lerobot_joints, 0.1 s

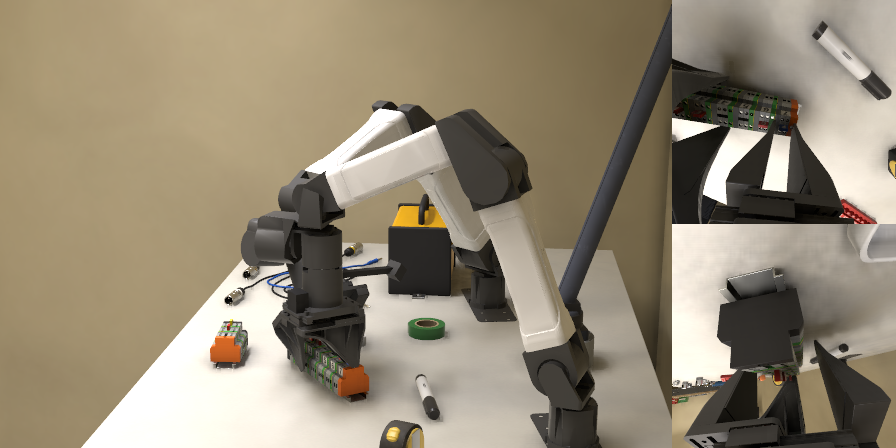R joints 37 36 81 52 51 -74, 374 32 27, -27 59 -76, -91 -42 0, 75. L joints 28 21 94 65 90 53, 338 112 59, 0 0 -100, -42 91 0, 22. Camera 434 1642 630, -5 -97 -24, -100 5 -1
{"right_j1.pos": 37.1, "right_j2.pos": 36.4, "right_j3.pos": 81.1, "right_j4.pos": 52.3, "right_j5.pos": 50.5, "right_j6.pos": -74.2, "right_grip.pos": 100, "left_j1.pos": 28.1, "left_j2.pos": 20.8, "left_j3.pos": 94.1, "left_j4.pos": 65.3, "left_j5.pos": 90.0, "left_j6.pos": 52.7, "left_grip.pos": 29}

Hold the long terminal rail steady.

{"right_j1.pos": 37.1, "right_j2.pos": 36.4, "right_j3.pos": 81.1, "right_j4.pos": 51.9, "right_j5.pos": 50.5, "right_j6.pos": -74.1, "right_grip.pos": 100, "left_j1.pos": 28.1, "left_j2.pos": 20.8, "left_j3.pos": 94.1, "left_j4.pos": 65.3, "left_j5.pos": 90.0, "left_j6.pos": 52.7, "left_grip.pos": 29}
